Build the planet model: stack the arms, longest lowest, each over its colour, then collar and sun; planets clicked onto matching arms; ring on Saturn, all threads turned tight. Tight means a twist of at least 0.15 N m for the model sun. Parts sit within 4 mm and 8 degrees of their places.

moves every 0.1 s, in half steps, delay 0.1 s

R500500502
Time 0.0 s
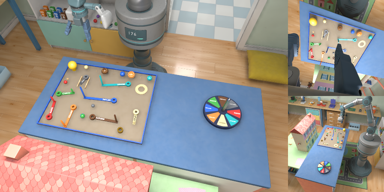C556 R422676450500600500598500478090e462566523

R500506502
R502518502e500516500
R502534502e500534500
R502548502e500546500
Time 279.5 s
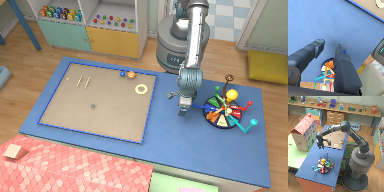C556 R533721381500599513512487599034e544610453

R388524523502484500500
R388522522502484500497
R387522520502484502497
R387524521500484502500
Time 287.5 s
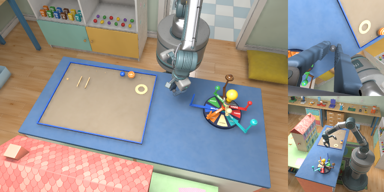C556 R530716402492598516454482587018e545598468

R612470498
R613470496
R613472496
R611472495
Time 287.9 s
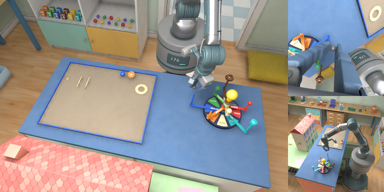C556 R554709402492598516454482587018e554595471

R610470497
R613470496
R612472498
R612474498
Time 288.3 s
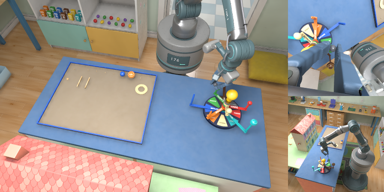C556 R577702401492598516454482587018e563595473

R610480497501500498500
R604510496
R588544497
R555578497
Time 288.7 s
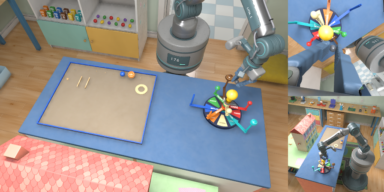C556 R602700401492598516454482587018e575599470

R523590498
R503580499
R496556498
R496530498
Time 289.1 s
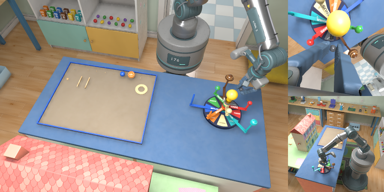C556 R608715401492598516454482587018e578604465

hold
hold
R496502498
hold
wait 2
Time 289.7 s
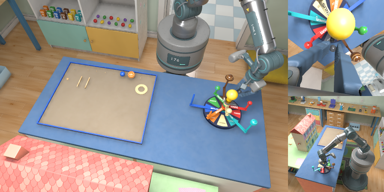C556 R608718401493598516454483587018e579605464

R496502498
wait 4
R498502499
hold
hold
hold
R489512495
R483520490500500500490
R485524490
R494520495
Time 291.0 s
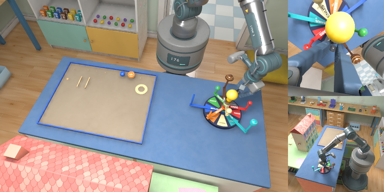C556 R606720401493598516454482587018e578605463

R498518499
R498516499
hold
hold
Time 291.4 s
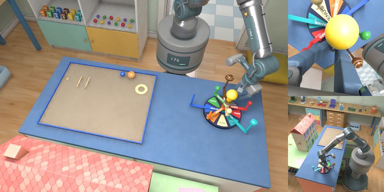C556 R605723400492598516454483587017e579607462

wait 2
R498508499
R498514499
R497518501
R497522501
R497526501
R497530501
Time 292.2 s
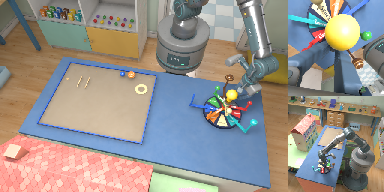C556 R605724400493599515454483587017e579607461

R496532503
R496536503
R498502499
hold
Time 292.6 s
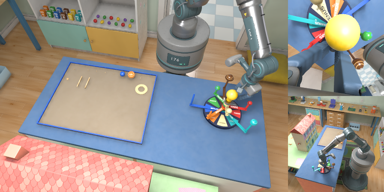C556 R605724400493599515454484587017e579607461

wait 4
R498500499
R498498499
R498496499
hold
hold
R498500499
R498502499500500500511
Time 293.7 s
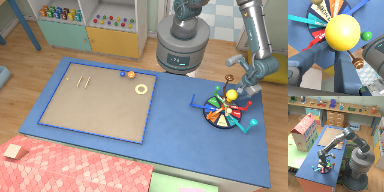C556 R605724400493598516454483587017e579607462

hold
hold
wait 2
R497500501
R496498503
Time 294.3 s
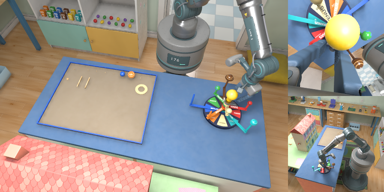C556 R605723400492598516454483587028e579607462

R496498503
hold
hold
R496474498
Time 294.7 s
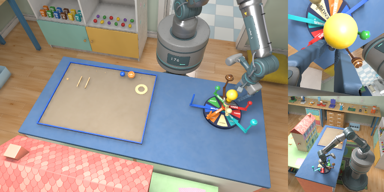C556 R605723401492598516454483587028e578606462

R496444498
R496414500
R492402503
R469404510
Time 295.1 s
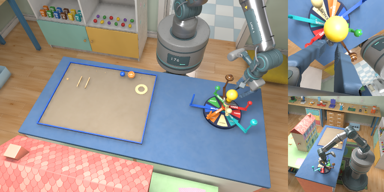C556 R605713401492599515454483587028e577602466

R441424521500502500500
R413466530
R399504537498504499503
R391528540
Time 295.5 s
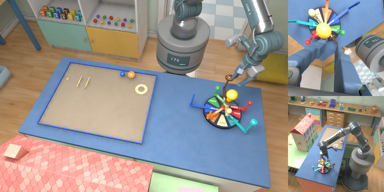C556 R595697405493599515455484588028e569594476

R391534541498504499500
R391536538
R391536539499504502500
R392534538499504502500
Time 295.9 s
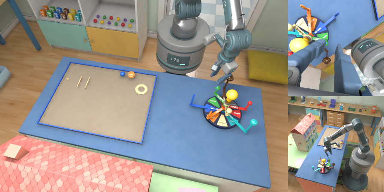C556 R573703413495599514457485589031e560589483

R392536538497504501500
R392536539
R393536540500504500503
R391534537500504500503
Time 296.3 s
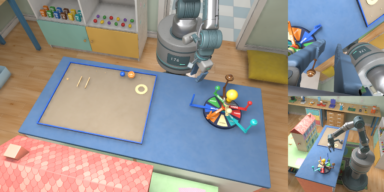C556 R551710421495599512459487590031e552587488

R390536537497504501500
R392536539
R392536540499504502500
R391536537499504502500
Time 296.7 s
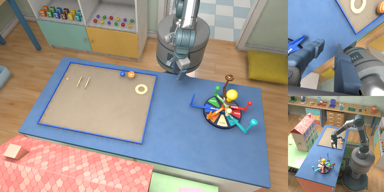C556 R527717431496599511462489592034e543587489

R390536537497504501500
R390536538
R390536539499504502503
R391536537499504502500
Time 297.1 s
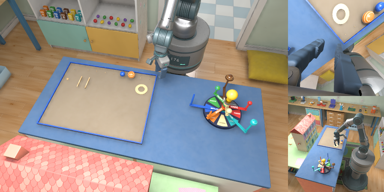C556 R507723438497600509464490593034e535588489

R391536538497504501500
R390536536
R390536537499504502500
R389536536499504502500
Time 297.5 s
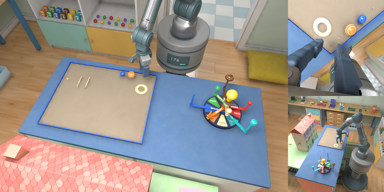C556 R486730447498600508466492594037e523592487

R391536538499504502500
R397538534499502502500
R409538530499502502500
R433536521499502502500
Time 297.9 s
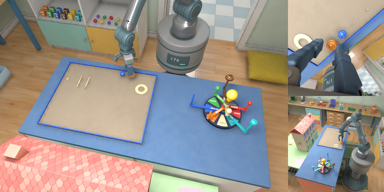C556 R464736455498600507469493595037e509598487

R457532512499502502500
R478522504
hold
hold
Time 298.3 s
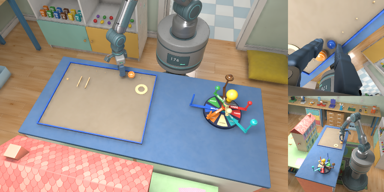C556 R455742458498600507470493595037e501602487

hold
hold
hold
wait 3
R498518501
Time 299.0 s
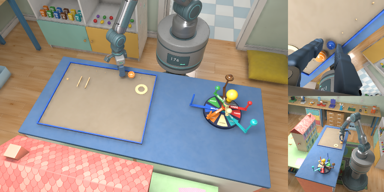C556 R454742458497600507470493595037e501602487

R498532506
R498544506
R499542502
R501536498
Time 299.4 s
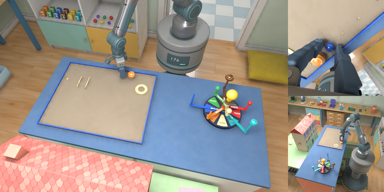C556 R454748459498600507470493595037e498605486

R499526496
hold
hold
hold
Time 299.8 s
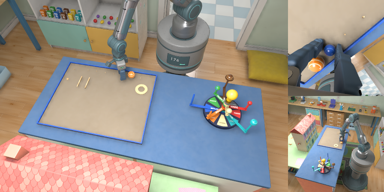C556 R455752459498600507470493595037e496608484

R498504499501500498485
hold
R498504499500500500500
hold
hold
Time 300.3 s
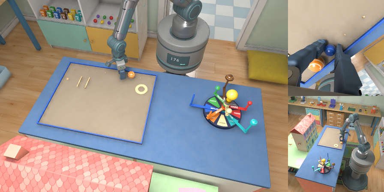C556 R455752459498600507470493595030e496608484

hold
hold
R499504498500500500490
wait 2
R498502499
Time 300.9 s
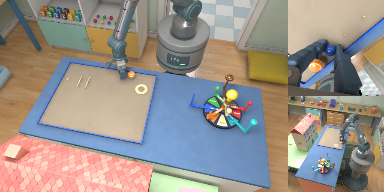C556 R455752459498600507470493595029e496608484

hold
hold
hold
R498480499
